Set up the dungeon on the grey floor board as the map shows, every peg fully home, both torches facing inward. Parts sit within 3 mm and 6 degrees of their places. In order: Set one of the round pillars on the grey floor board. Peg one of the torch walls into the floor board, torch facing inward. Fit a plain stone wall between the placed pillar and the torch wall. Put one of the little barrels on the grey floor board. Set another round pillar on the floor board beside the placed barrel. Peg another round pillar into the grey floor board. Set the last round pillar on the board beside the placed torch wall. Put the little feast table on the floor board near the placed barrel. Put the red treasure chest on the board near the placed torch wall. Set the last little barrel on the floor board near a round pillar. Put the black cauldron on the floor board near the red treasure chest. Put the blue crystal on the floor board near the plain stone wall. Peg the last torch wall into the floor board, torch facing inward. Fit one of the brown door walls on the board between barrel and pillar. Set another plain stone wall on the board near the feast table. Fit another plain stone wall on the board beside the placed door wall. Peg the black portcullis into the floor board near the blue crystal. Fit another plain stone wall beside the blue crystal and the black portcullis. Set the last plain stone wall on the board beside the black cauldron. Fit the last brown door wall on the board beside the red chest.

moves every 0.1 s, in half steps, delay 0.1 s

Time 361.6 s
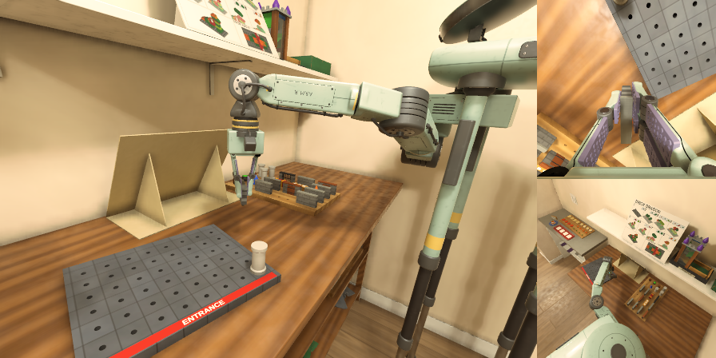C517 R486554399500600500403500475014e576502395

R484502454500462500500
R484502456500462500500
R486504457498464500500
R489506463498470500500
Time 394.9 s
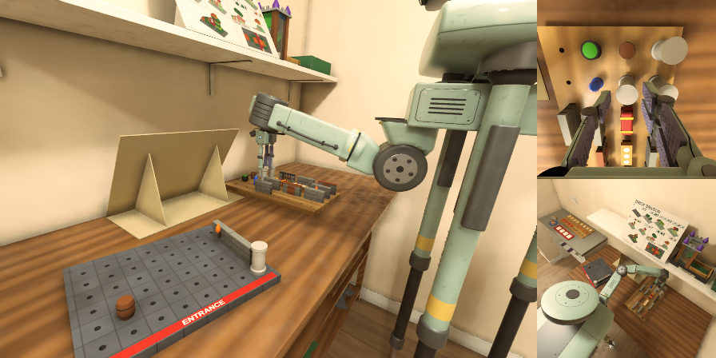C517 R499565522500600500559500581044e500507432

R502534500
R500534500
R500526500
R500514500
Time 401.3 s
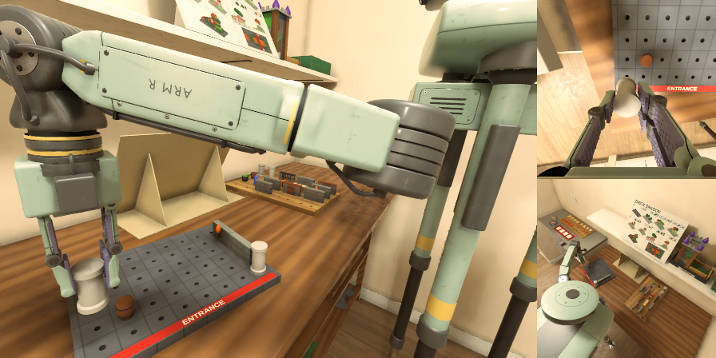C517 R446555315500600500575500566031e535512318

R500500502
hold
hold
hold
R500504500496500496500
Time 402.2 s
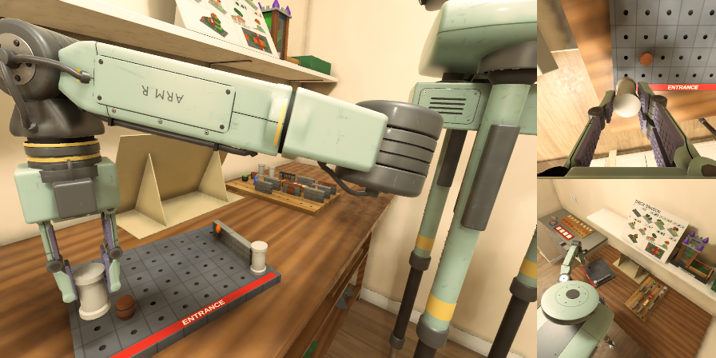C517 R446558316504600497576499565031e533512319

R500554500
R500552500
R500540500
R502528500
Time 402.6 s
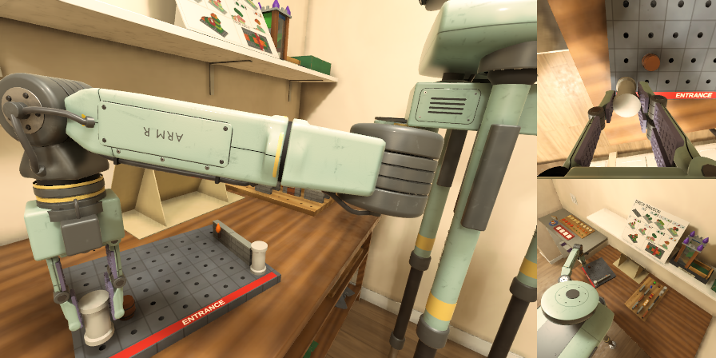C517 R446569316504600497576499565031e533517317

R500522500
R500516500
R500514500
hold
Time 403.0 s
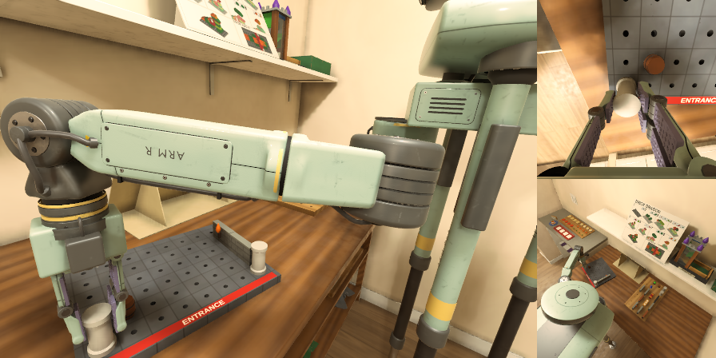C517 R446573316504600497576499565031e534520317

R500504500
hold
hold
R500504500500500500510
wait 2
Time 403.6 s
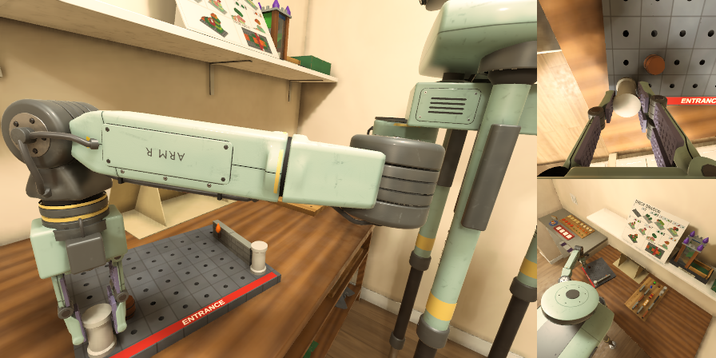C517 R446574316504600497576499565033e534520317

R500500500
R500492500
R500480500
R500458500
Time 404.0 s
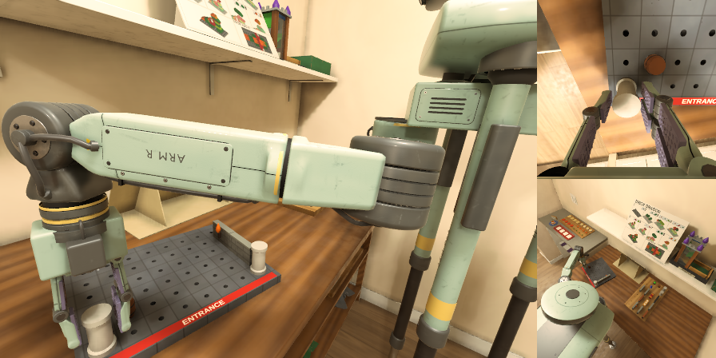C517 R446574316504600497576499565041e534520317

R500436500
R510432519500498500500
R531446553
R547466577500498500503
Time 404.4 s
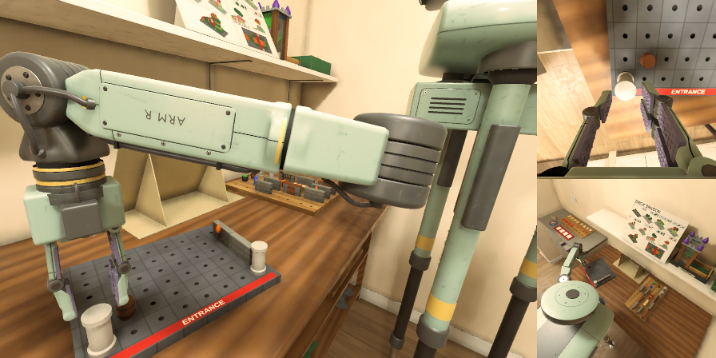C517 R447562317504600497575499566041e534514318

R554486585502496500500
R554498589502496500500
R554502591
R556504594502498498500
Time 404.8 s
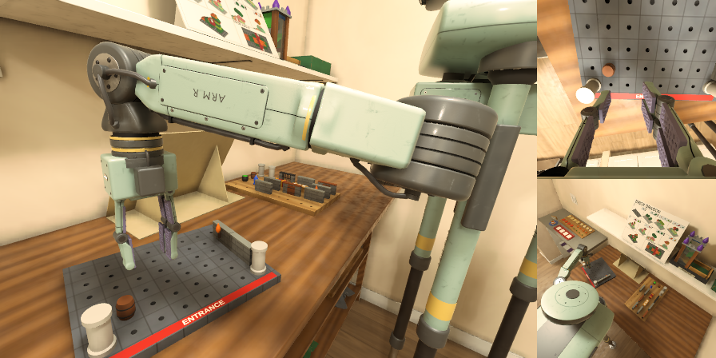C517 R458557335503600497574500567044e543511314

R556504594502496498500
R553504595502496500500
R551504595502496500500
R549504595
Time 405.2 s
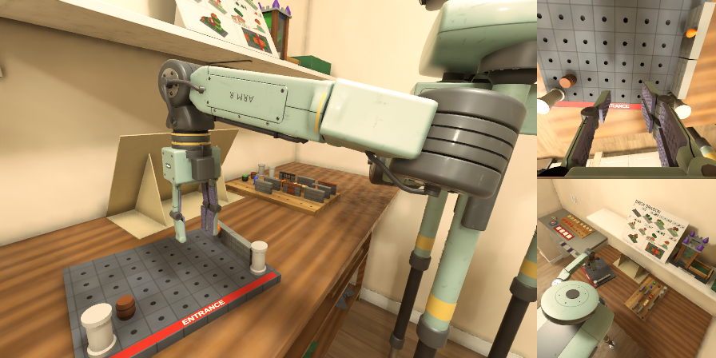C517 R470558355502600497572500569044e546509313

R547504597502498498500e483498506
R545504597502496498500
R545504599502496500500
R545504599
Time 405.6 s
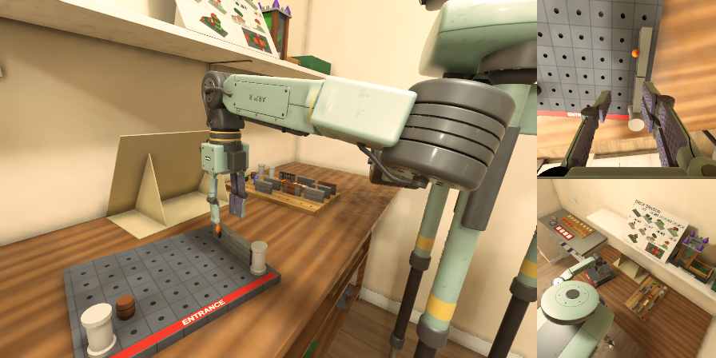C517 R481558376503600497571500571044e543507315

R541504600502498500500
R539504602502496500500
R537504604
R535502604504498498500
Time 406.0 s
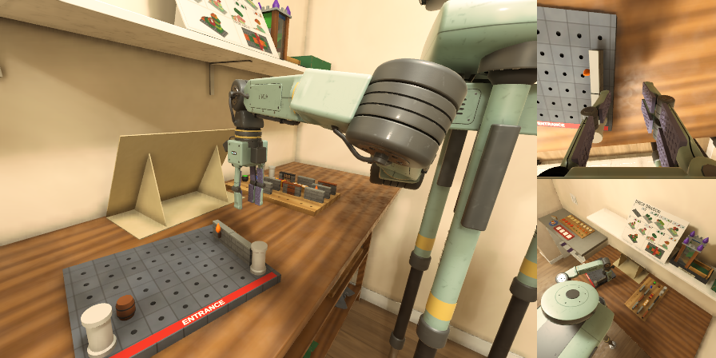C517 R490559398502600497569501572044e534502321

R533502603504496498500e429500554
R531504603502496500500e420512563
R526504605e423500573
R524504605502498500500e432490582
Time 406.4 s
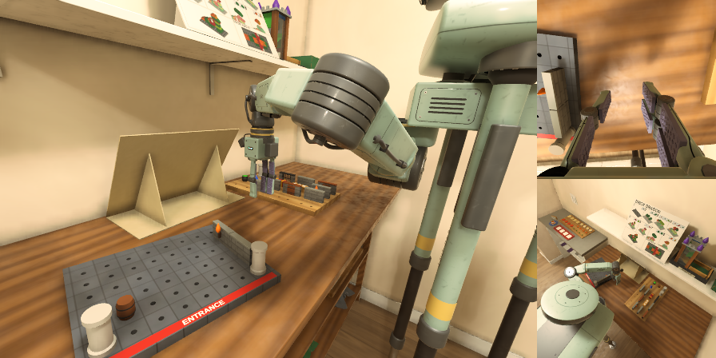C517 R498560420502600498567500574044e519501334

R522502605502496500500e428512588
R519502602e433516592
R517504602502498500500e449496598
R516504606e458488603
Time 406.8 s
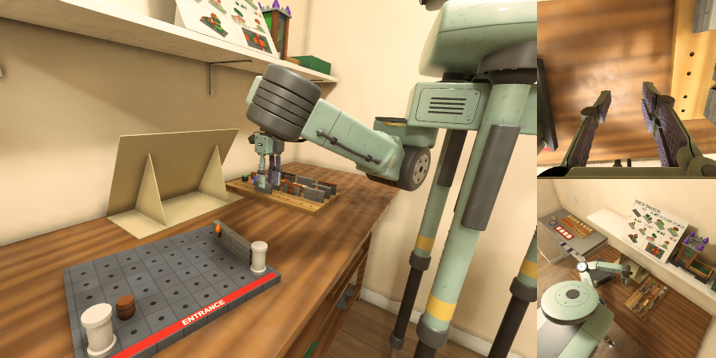C517 R503560443502600498566500575044e503501354

R512502606502496502500e458510605
R508502605e460528605
R508504607502498500500e470520608
R508504605502498500500e484504603
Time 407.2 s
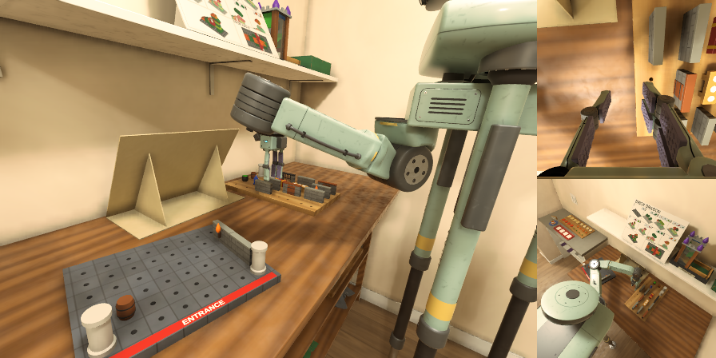C517 R506561467501600499564500577044e494503378

R506502607502496502500e494500604
R502502605
R500502606502498500500
R500502608502498500500
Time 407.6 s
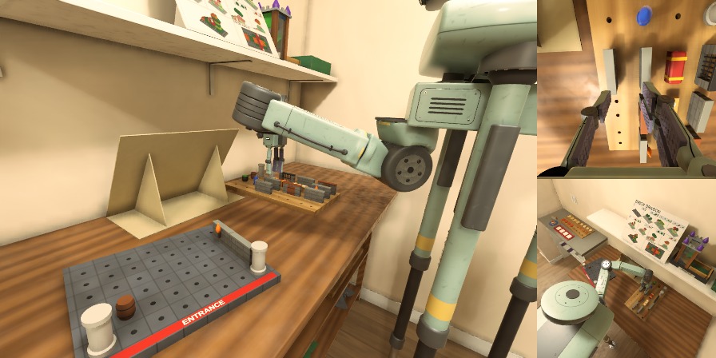C517 R508562490501600498562501578044e493503402

R500502604502498502500
R498502606504496502500
R496504608
R495506600502498502500
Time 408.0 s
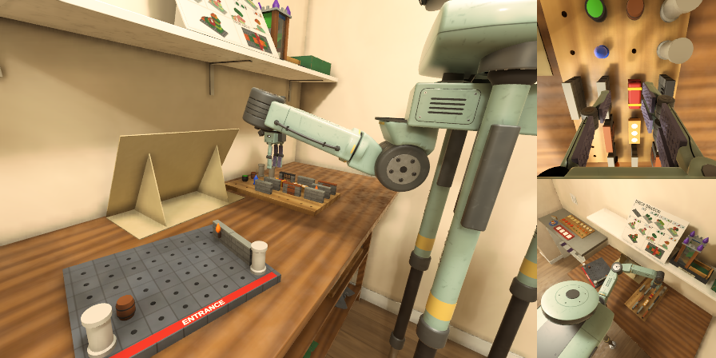C517 R509562514501600499560500580044e497505425

R497508580502498502500
R496508560
R495512536
R494510518
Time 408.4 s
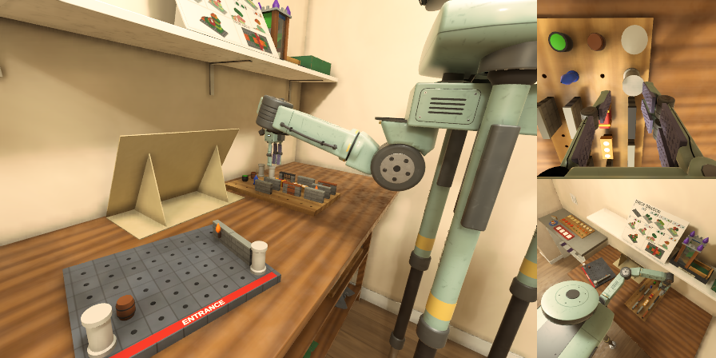C517 R509564532501600499559500580044e505509442

hold
R498500502
hold
hold
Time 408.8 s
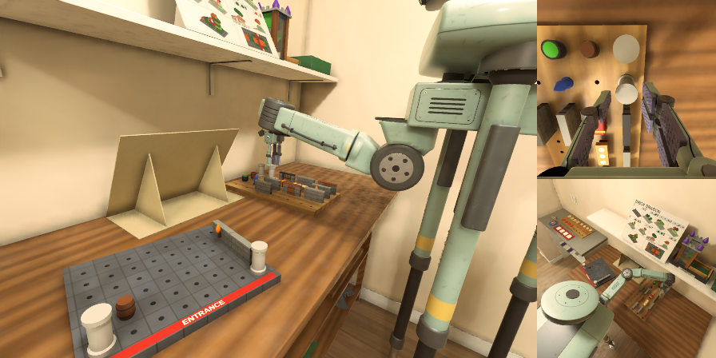C517 R508565534500600500559500580044e506509444

R500512500
R500524500
R498532500
R498534500
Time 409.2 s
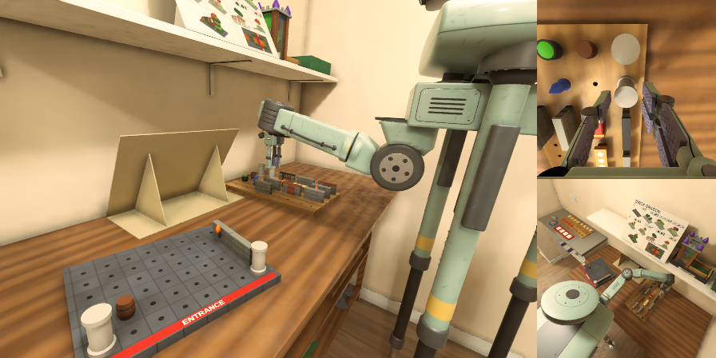C517 R508569535500600500559500580044e506511444

R500526500
R500514500500498500500
R500506500
hold
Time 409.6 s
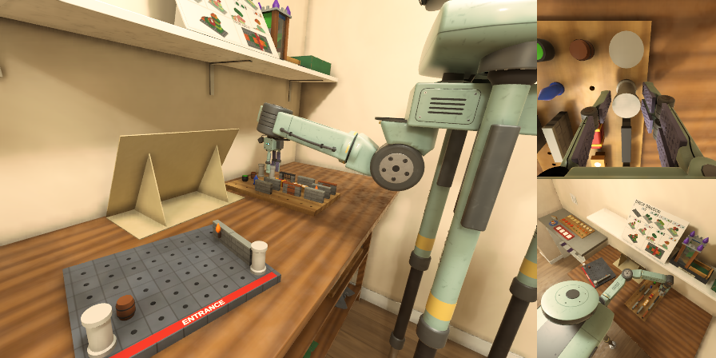C517 R508574535500600500559500581044e505513444

hold
R500500500500500500460
R500500500500500500460
R500500500500500500460
R500500500500500500460
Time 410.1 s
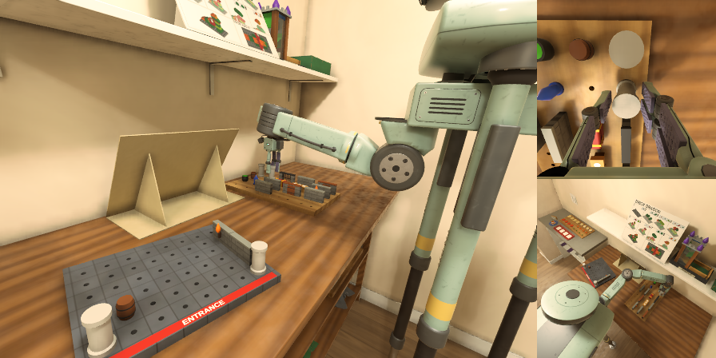C517 R508574535500600500559500581040e505513444

hold
hold
hold
hold
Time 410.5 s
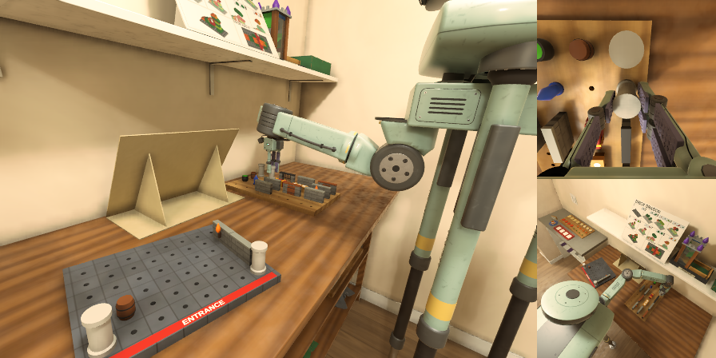C517 R508574535500600500559500581031e505513444

hold
hold
R500486500
R502468498
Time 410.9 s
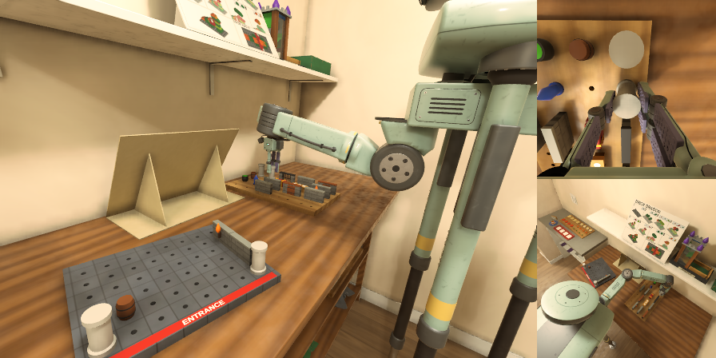C517 R508574535500600500559500581031e505513444

R511448493
R520436484500502500500
R540438463
R557444443500502500500
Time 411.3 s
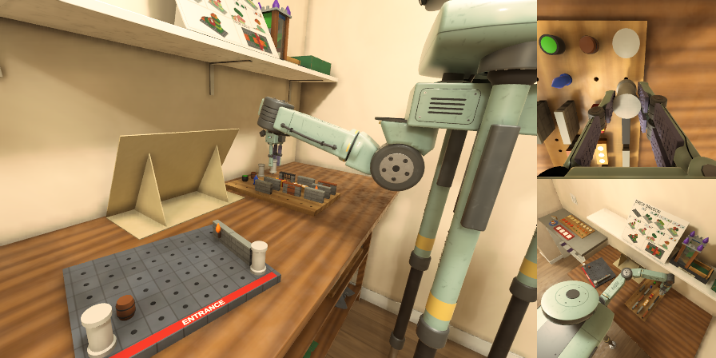C517 R511564533500600500559500581031e506508442

R561454425500504500500
R556466415
R547478406498502498500
R537488401496504498500
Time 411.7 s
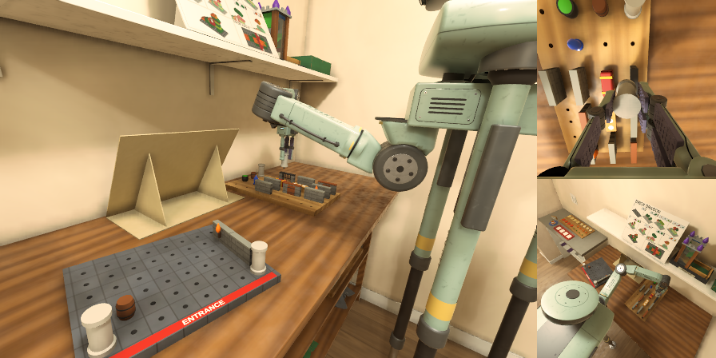C517 R523554517499600501561500579031e501499429

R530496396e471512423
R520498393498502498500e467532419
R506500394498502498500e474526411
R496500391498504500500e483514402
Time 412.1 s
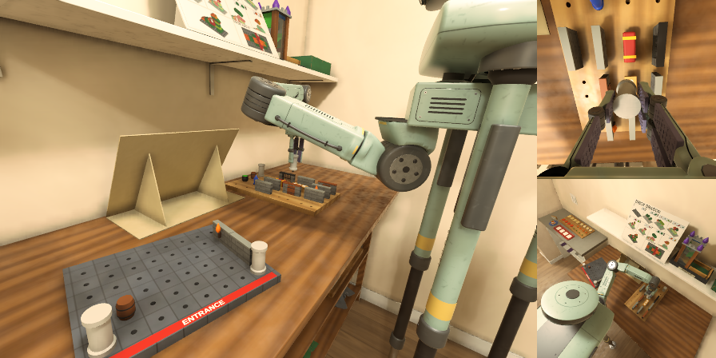C517 R529552495499600501563500578031e495500411

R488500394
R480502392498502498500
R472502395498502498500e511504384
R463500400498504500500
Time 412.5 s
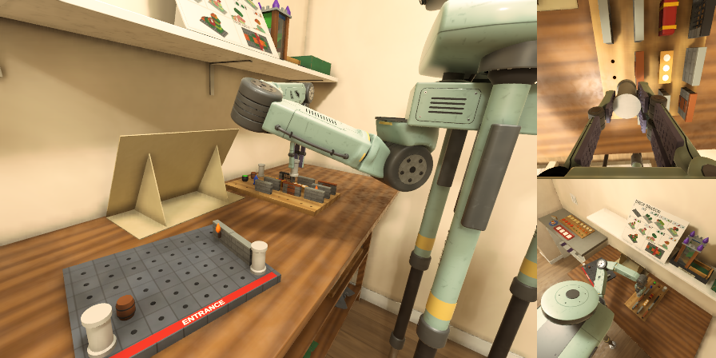C517 R527552471500600501564500577031e493503388

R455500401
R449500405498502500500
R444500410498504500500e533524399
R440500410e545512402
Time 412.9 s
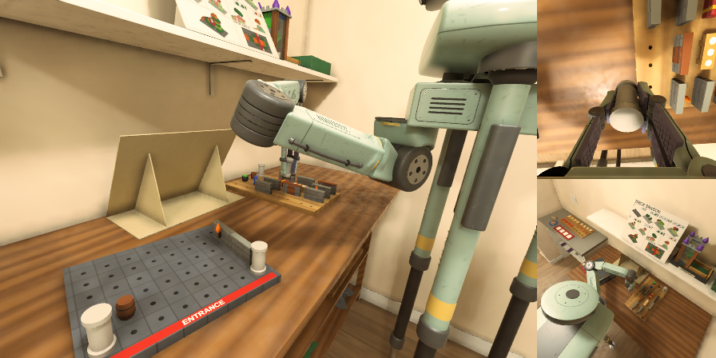C517 R517552450500600501566500575029e497507363

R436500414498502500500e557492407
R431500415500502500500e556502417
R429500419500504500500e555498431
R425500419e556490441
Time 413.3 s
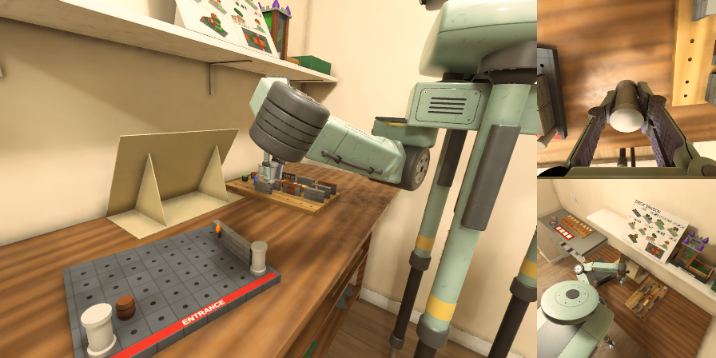C517 R503552431500600501568499574029e508508342

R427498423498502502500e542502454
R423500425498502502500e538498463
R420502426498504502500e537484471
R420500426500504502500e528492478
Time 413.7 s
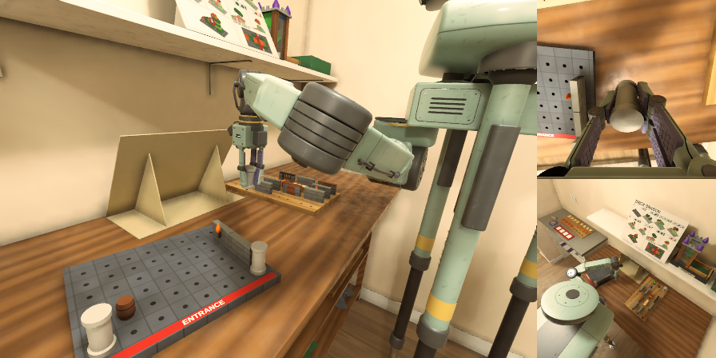C517 R487552414500600500569500572029e518508331

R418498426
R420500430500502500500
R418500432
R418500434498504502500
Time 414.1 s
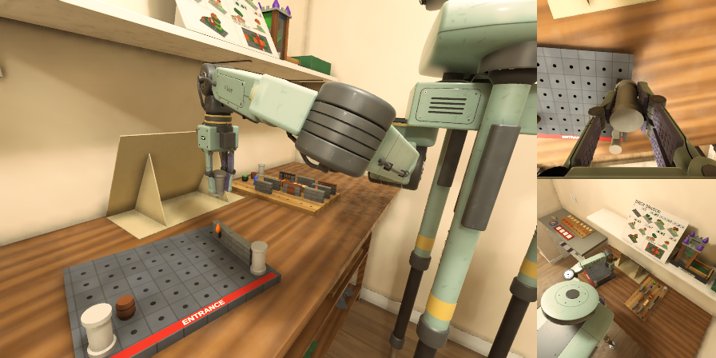C517 R469552398501600501571499571029e522509327

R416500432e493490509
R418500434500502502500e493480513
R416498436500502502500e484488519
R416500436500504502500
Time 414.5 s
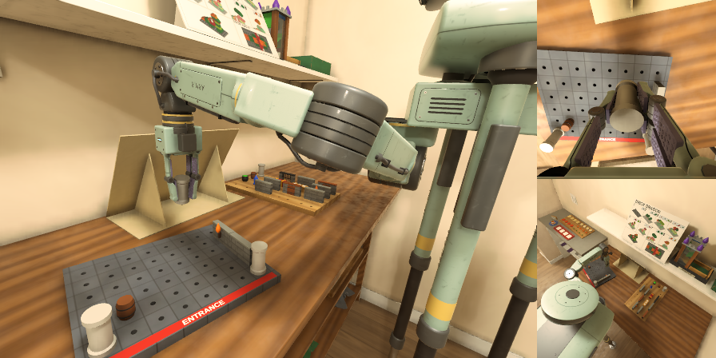C517 R450552383501600500572499569029e521508329

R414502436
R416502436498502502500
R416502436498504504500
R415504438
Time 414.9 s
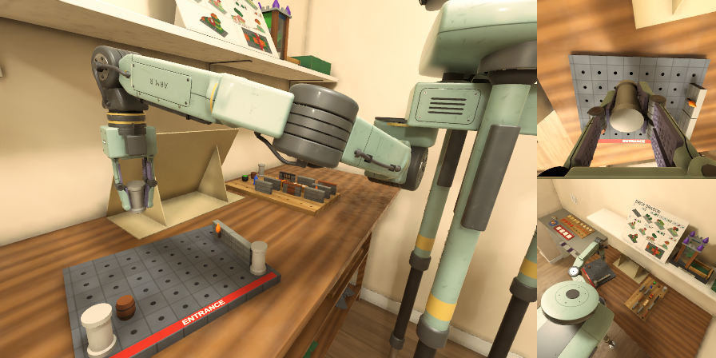C517 R432552368501600501574499567029e514508336

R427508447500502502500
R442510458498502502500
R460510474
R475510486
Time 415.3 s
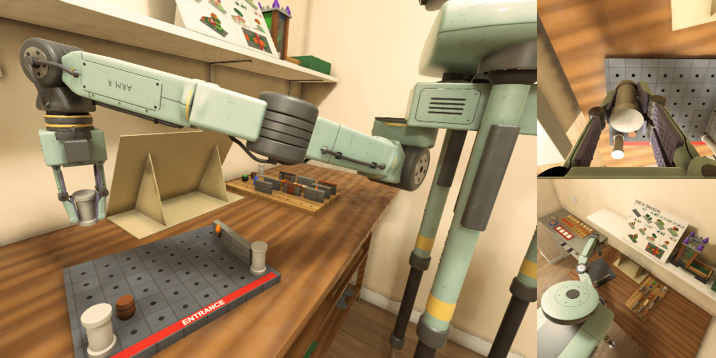C517 R416553355501600501575499566029e504511348

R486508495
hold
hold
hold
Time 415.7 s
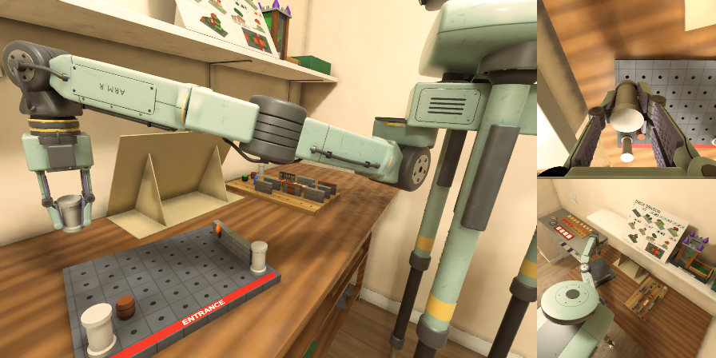C517 R413555353500600500575500566029e501511351

R500504502496500496500
R502510500493500493500
R502518500487500489500
R500522498485500487500
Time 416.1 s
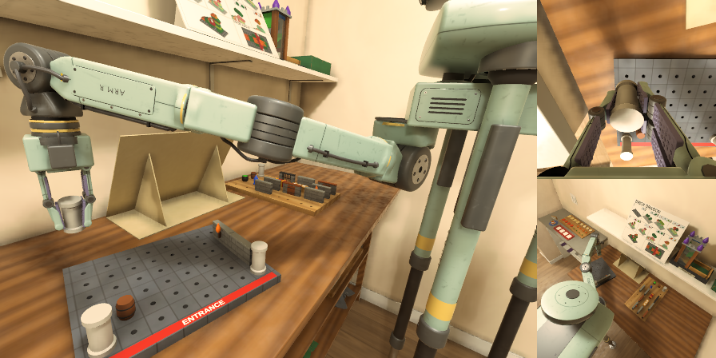C517 R413556353502600497575500566029e500512353

R500520500487500489500
R500516500493500493500
R502508498496500498500
hold
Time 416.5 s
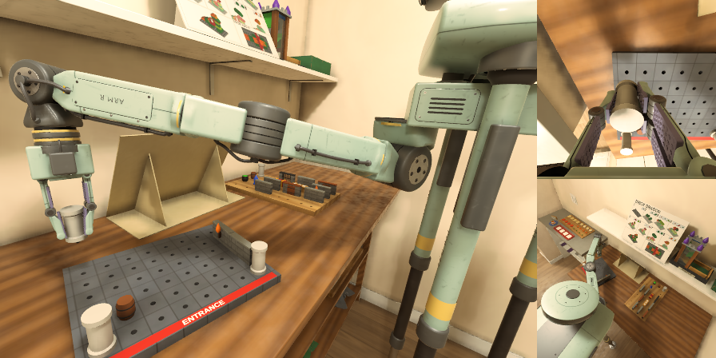C517 R413560353510599488575500566029e496514361

R500498500
hold
R500502502
R500514500
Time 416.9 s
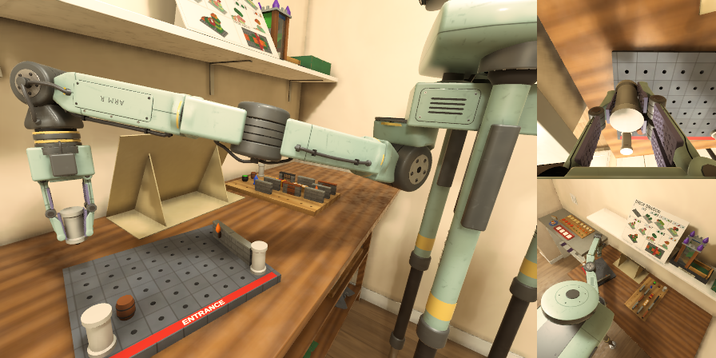C517 R413561353510599488575500566029e496514361

R500530500
R500548500
R500558500
R500552498
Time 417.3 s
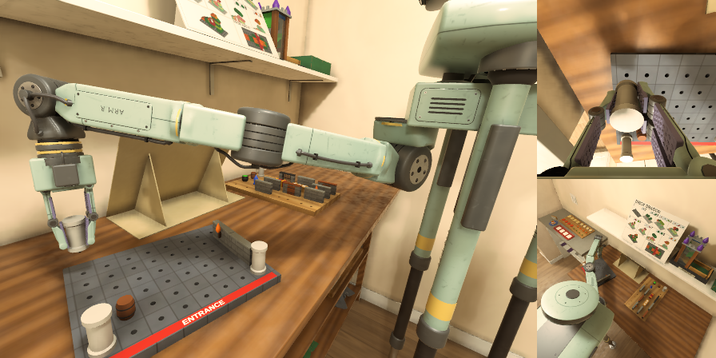C517 R413567353510599488575500566029e497517359

R500540500
R500526502
R498518500
R500512498
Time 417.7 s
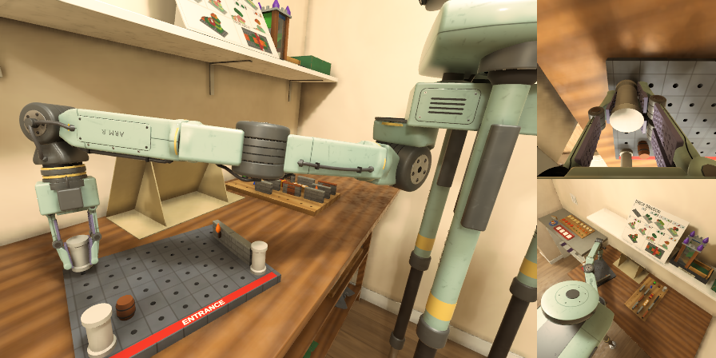C517 R413576353510599488575500566029e497521356

R500508500
hold
hold
hold
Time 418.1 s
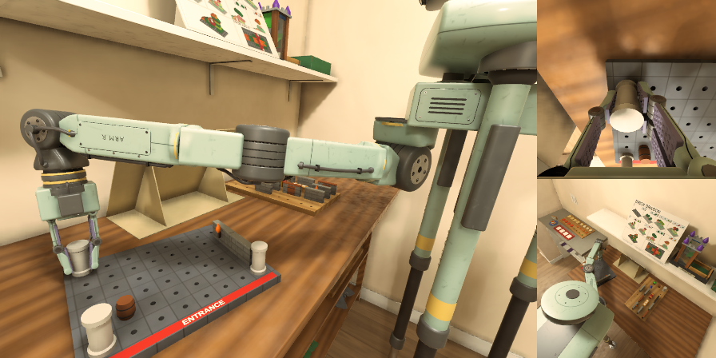C517 R413578353510599488575500566029e497522356

R500504500
R500508500
R500510500
R500508500
hold
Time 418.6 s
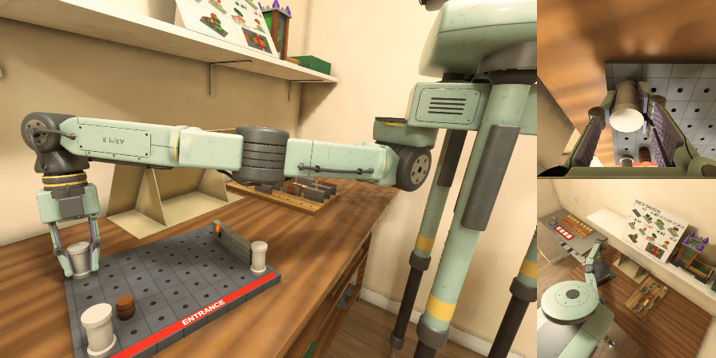C517 R413579353510599488575500566029e497523356

hold
R500506500500500500510
hold
hold
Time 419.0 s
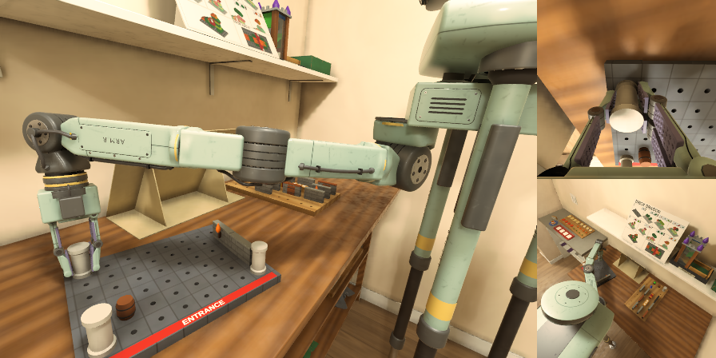C517 R413580353510599487575501566033e497523356

hold
R500490500
R500478500
R500458500
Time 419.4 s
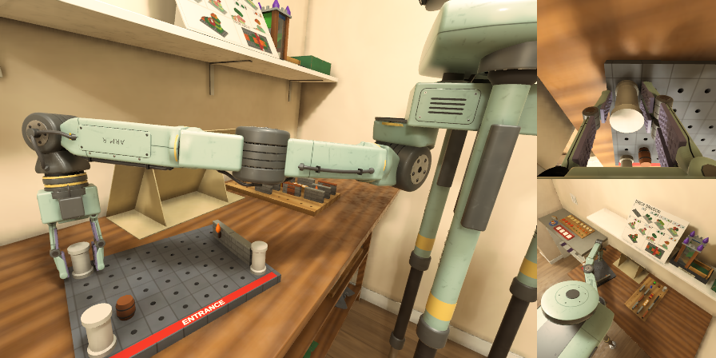C517 R413579353510599487575501566041e497523356

R500434500
R508420505500502500500
R521414514500504500500
R540432526502506500500
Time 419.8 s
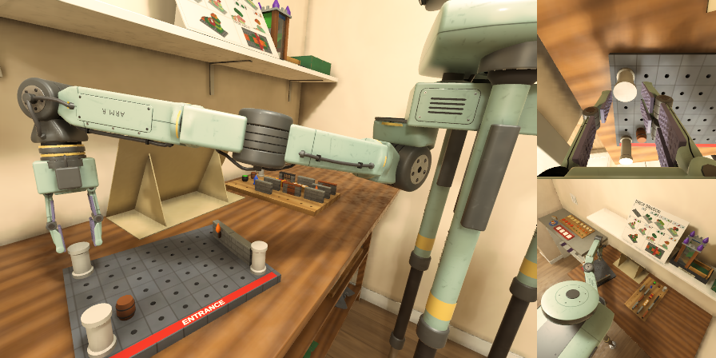C517 R414564354510599487576501565041e497516357

R563462538502508500500
R578486547502508500503
R587496554502510500500
R593500559504512500500
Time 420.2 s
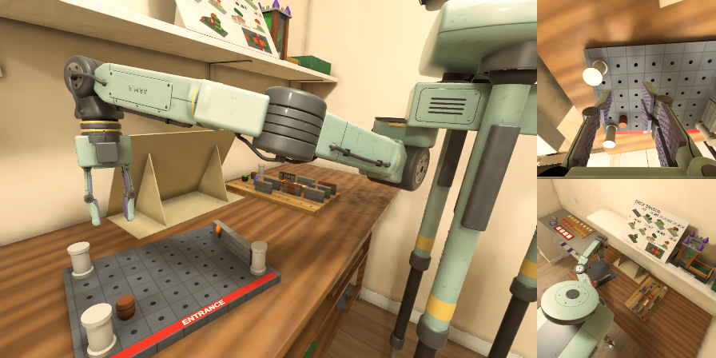C517 R429556363507599487580502560043e507509343

R593502561504510498500
R591504561504510498500
R589506562504510498500
R586506564504510498500
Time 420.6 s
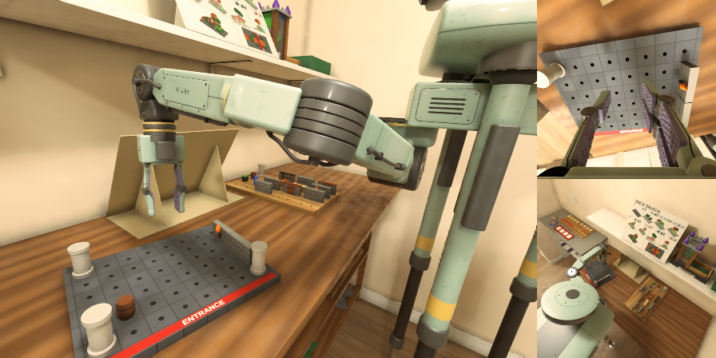C517 R449556376505599488585502553044e518507332

R588506570502512498500e518504484
R584504572502512498500
R582504574504510498500
R579504576504510498500
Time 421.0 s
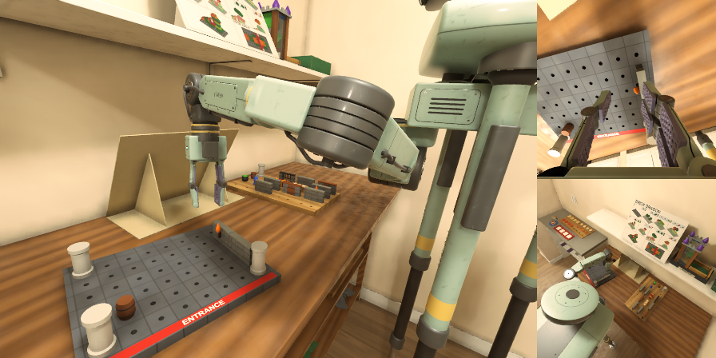C517 R468557391504599489589501545044e523506328

R575506579504510498500
R572506585504510498500
R568504589504512498500
R564504592504512500500
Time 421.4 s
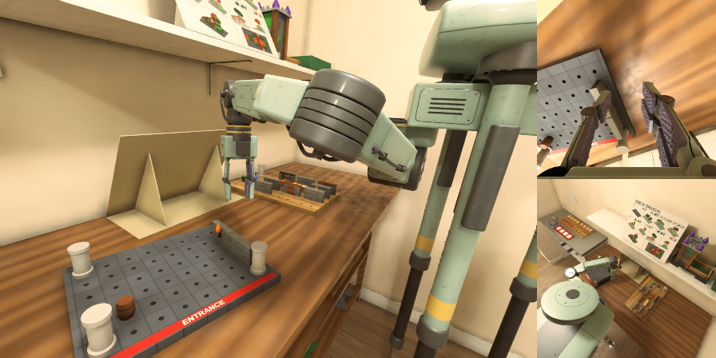C517 R485558408503599490592501538044e520505330

R559506596504512500500
R553506597504510498500
R545504601504510498500
R539504604502512500500
